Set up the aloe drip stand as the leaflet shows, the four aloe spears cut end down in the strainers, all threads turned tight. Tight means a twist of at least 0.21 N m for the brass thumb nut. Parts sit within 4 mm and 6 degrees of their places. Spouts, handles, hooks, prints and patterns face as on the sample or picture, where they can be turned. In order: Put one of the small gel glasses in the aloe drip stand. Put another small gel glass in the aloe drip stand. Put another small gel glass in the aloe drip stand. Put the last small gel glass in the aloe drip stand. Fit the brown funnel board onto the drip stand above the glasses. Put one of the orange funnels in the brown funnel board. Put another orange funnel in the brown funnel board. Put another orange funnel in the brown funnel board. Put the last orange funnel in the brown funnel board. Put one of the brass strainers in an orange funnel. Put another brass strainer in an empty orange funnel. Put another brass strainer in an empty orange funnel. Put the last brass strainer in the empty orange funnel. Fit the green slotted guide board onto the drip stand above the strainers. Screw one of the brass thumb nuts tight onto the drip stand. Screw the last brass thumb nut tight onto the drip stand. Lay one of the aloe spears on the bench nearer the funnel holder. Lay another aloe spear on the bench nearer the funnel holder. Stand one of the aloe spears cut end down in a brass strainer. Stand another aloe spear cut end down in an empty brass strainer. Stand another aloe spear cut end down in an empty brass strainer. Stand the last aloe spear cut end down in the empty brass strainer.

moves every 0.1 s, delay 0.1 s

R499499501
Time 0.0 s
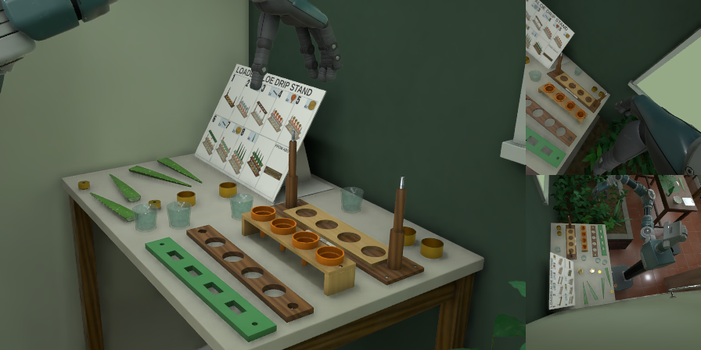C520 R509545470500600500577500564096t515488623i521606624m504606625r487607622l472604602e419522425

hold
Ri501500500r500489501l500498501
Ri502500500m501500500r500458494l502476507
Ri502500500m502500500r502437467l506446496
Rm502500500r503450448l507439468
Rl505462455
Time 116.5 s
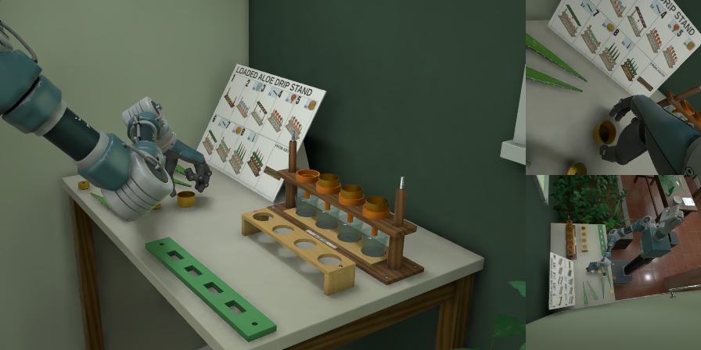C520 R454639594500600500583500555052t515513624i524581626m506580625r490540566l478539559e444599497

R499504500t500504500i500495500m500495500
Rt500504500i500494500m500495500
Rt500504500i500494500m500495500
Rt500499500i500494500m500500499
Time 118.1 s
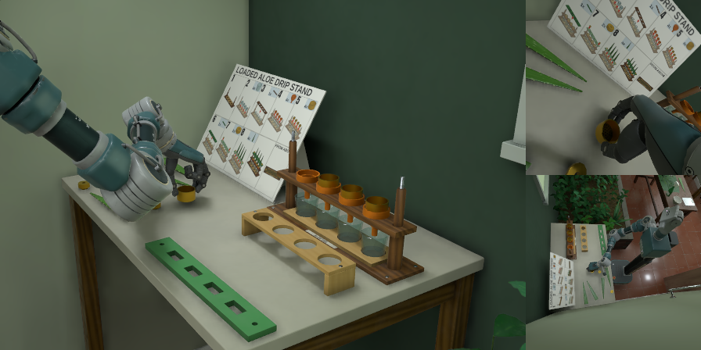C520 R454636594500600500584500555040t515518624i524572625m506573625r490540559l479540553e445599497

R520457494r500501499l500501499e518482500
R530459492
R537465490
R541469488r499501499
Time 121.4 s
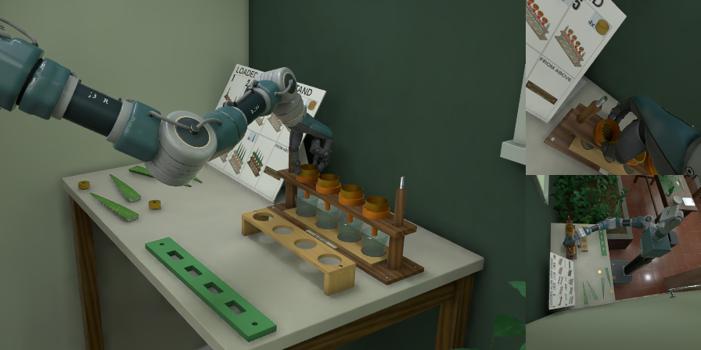C520 R526616573501600500583499555039t515518624i524572626m507572625r490543556l478541551e465578487

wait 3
Rt501504500i499498500m500498500
Rt499500500i500499500m500499500
R498499500t500499500i500501500m500501500
R498498500t500499500i500502500m500502500
R499494500t500498500i500503500m500503500
R498488500t500497500i500503500m500503500
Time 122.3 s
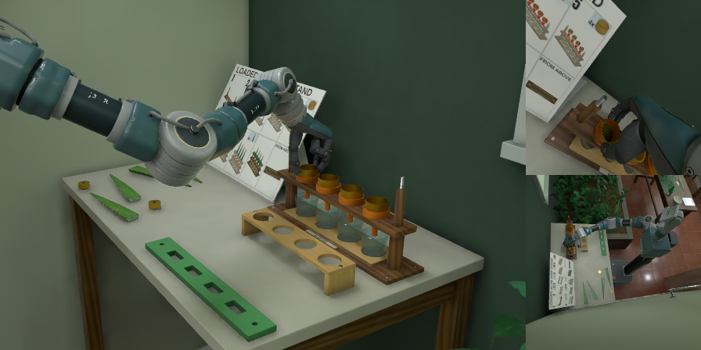C520 R526616573500600500583500555043t515516624i524574626m507574625r490543556l478541551e465578486

R497479498t500492500i500510500m500509500r500498503l500499502
R493475494t500488500i500514500m500513500r500497504l500498505e506491492
R485482481i500513500m500512500r500498506l500499504
R476495468t500495500i500507499r500500504
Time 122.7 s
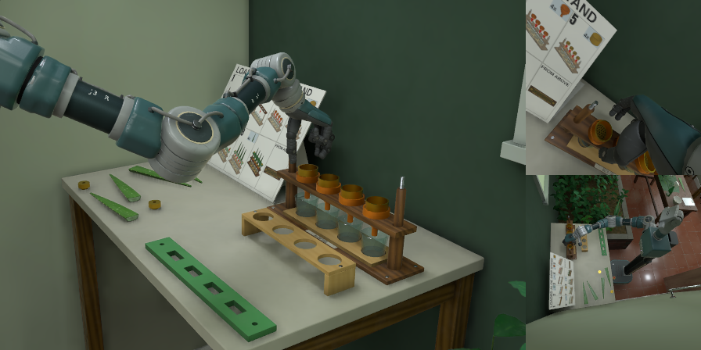C520 R524607571501600500583499555064t515506624i524586626m507585626r490540560l478540555e467576484

R471506461r500500502l501500502
R470512460500499501500r500500502
R470515460r500500502l500500502
R470516460r500500502l500500502
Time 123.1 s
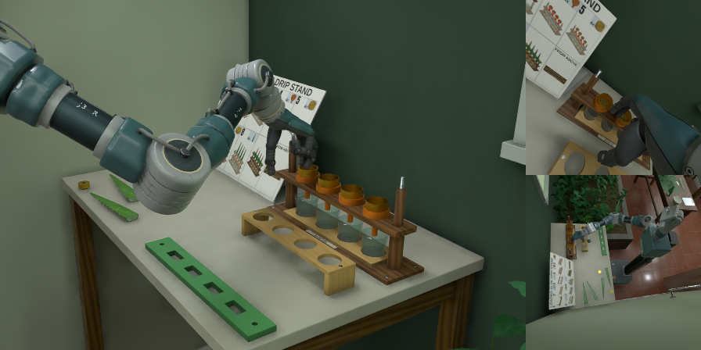C520 R512610554501600501583499556072t515503624i524590625m507590626r490540563l479540557e464581466

R470515460r500500502e486505453
R469515460
R469515460499499500500
R470515460l501499501
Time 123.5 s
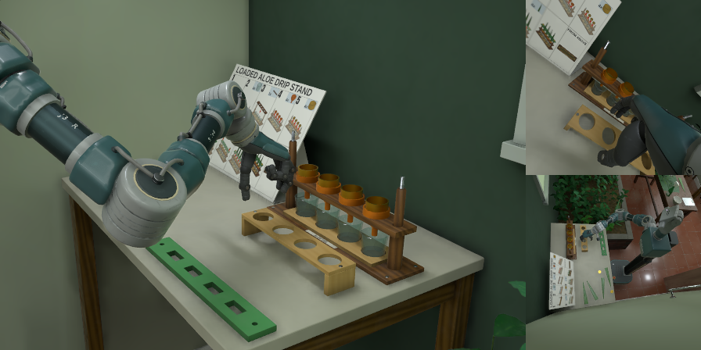C520 R499617536501600501583499556072t515503624i524590625m507590626r490540566l478540559e457584445

R471515460
R471514460
R470514460500499501500
R470515460
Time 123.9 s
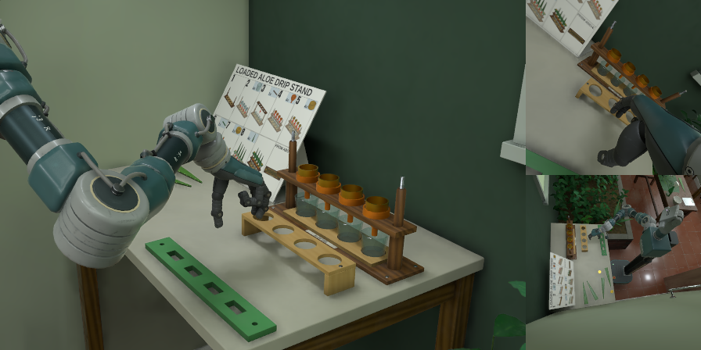C520 R487623518501600500583499556072t515503624i524590625m507590626r490540566l479539560e448581425

R471515461
R474515464
R480519474
R486522483
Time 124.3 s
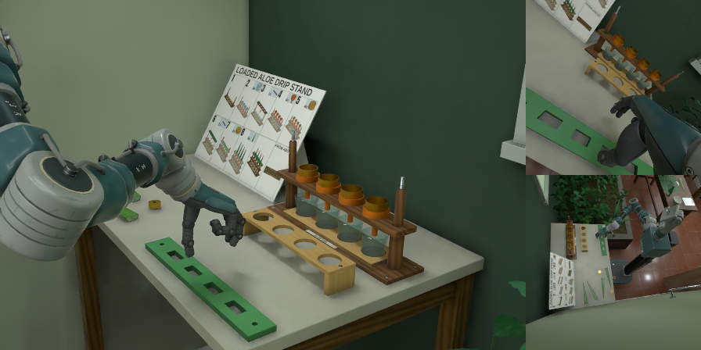C520 R475630502500600501582499557072t515503624i524590625m507590626r490540566l479539560e438569408

R492519492
R497513497
R499507500
hold
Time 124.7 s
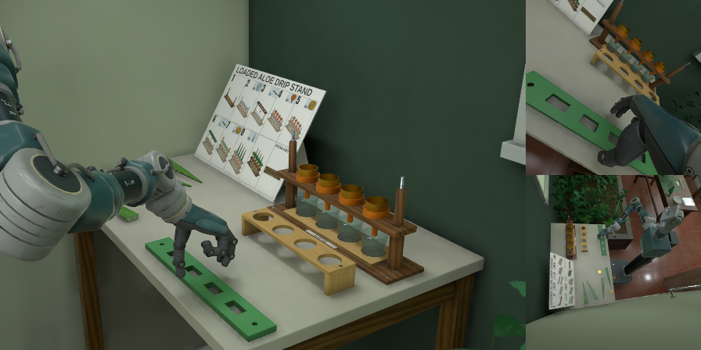C520 R473638498500600500582500557072t515503624i524590625m507590626r490540566l479539560e435568405

hold
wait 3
R499498501
hold
hold
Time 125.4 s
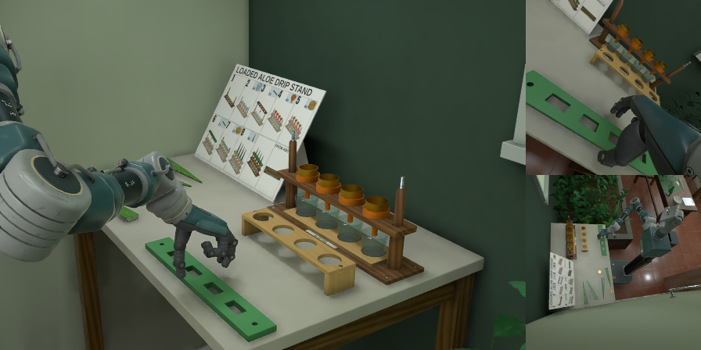C520 R473638499500600500582500557072t515503624i524590625m507590626r490540566l479539560e435568405

hold
R499503501
R499507502
R499512502
R499514502e500505503
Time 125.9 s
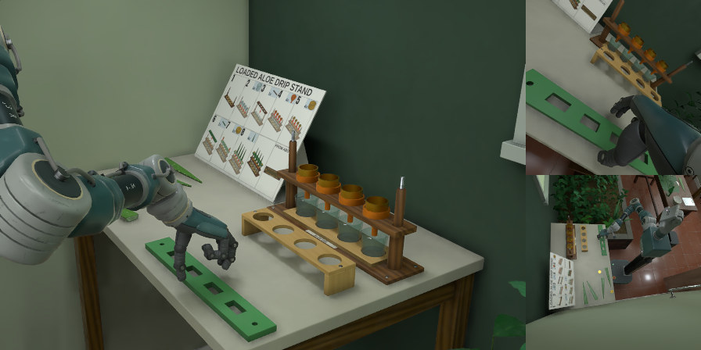C520 R473640499500600500582500557072t515503624i524590625m507590626r490540566l479539560e435569406

R499513501
R499509501
hold
hold
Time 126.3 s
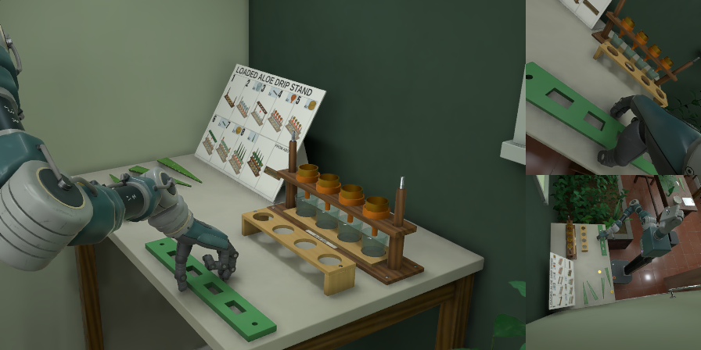C520 R473645499500600500582500557072t515503624i524590625m507590625r490540566l479539560e435572407

hold
Rt500505500i499493500m499494500
Rt500511500i499488500m499489500
Rt500511500i500487500m500488500
Rt500511500i500489500m500489500
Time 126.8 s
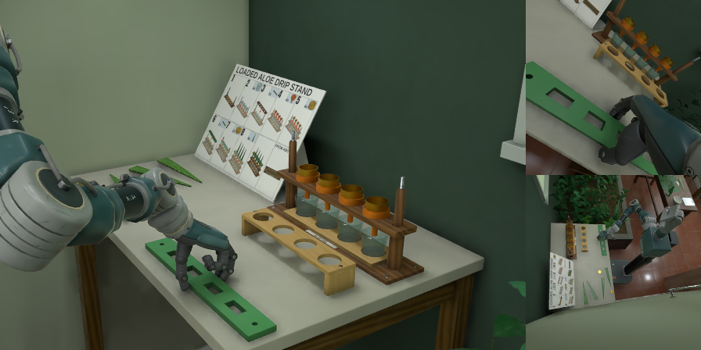C520 R473645499500600500582500557056t515510625i523581625m506582626r490540566l479539560e434572407

Rt500499500i500500501m500499500
Rt501509500i499497500m500497499r500500499l500500499
Rt502520497i499492498m500493497r500500497l500500497
Rt502528495i499488498m500488497l501500497
Rt502526495i499488498r500500497
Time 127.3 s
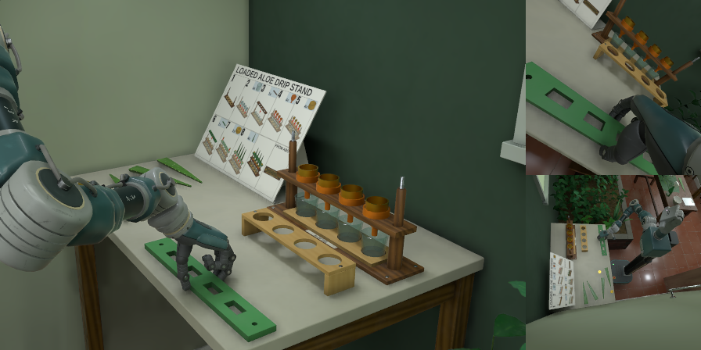C520 R473645499500600500582500557051t515512625i523579626m506579625r490540565l479539558e434572407

Rt502527495i499485498m499485497r500500497l501501497
hold
Rr500500497l500500498
Rm500486496r500501497l500500498
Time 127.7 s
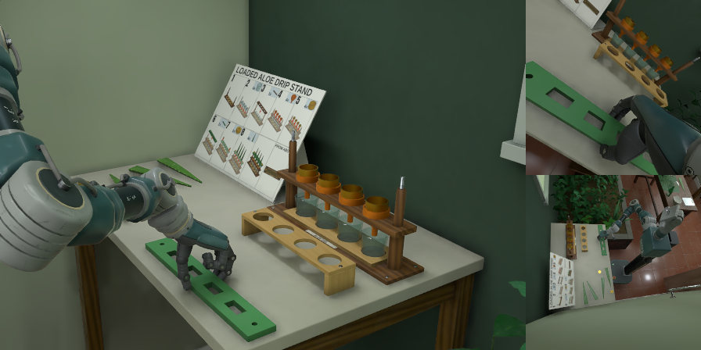C520 R473645499500600500582500557050t515513625i524578625m506578626r490540561l479540555e434572407

R499497500
R499492500
R500484502t501527494r500501498l500501498
R503475504
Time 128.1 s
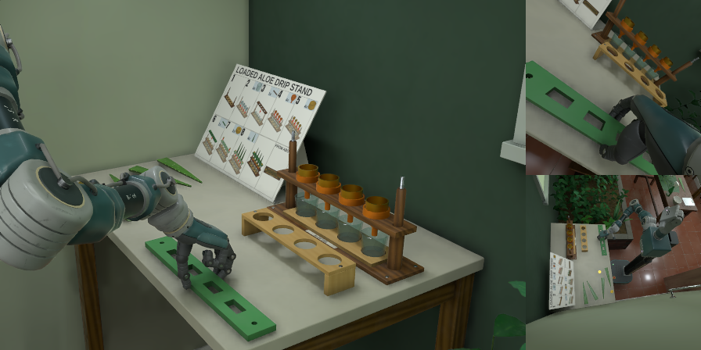C520 R473643499500600500582500557050t515513625i524578625m507578625r490541558l479540553e435571407

R510468509
R519465516r499501499l500501499
R527467522
R533470526
